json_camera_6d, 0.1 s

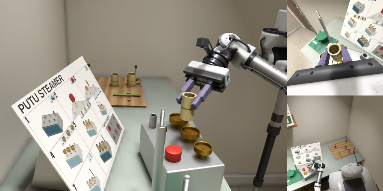R 113 14 659, -58 69 -43, -76 -28 59, 35. Camera 473, 6 -93 -37
{"arm": {"position": [0.113, 0.014, 0.659], "rotation": [-0.288, -0.667, -0.688, -0.759, -0.280, 0.588], "gripper": 0.035}}

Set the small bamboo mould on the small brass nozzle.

{"arm": {"position": [0.129, 0.035, 0.629], "rotation": [-0.283, -0.665, -0.691, -0.766, -0.277, 0.580], "gripper": 0.029}}
